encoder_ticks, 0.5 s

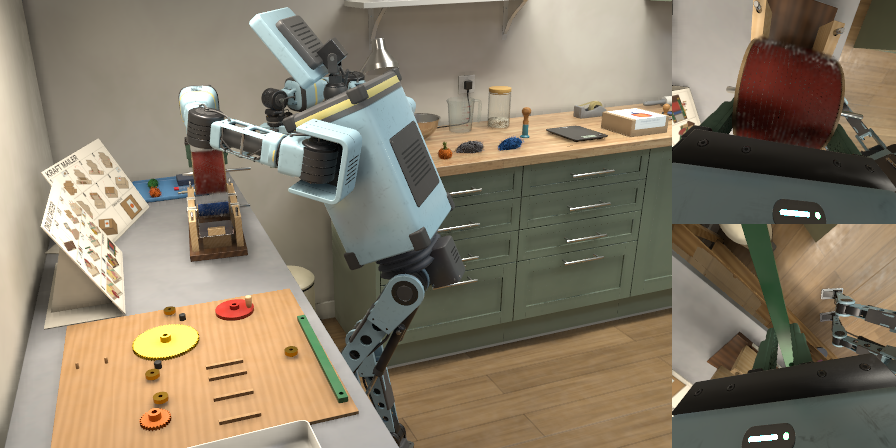R joints 131 58 -102 118 -81 88 142, 435 -273 1005, 0 -1 -100, -99 -13 0, 19. L joints 125 3 -90 64 -80 95 6, 556 -13 1056, 0 0 -100, -83 -56 0, 100. Torso joints 432. Base. Camera -607 1741 1620, 36 -86 -36, -93 -37 -4
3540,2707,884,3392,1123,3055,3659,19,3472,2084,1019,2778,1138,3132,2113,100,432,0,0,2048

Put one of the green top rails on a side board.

3540,2707,883,3394,1123,3055,3661,0,3457,2088,1013,2790,1129,3119,2118,90,432,0,0,2048
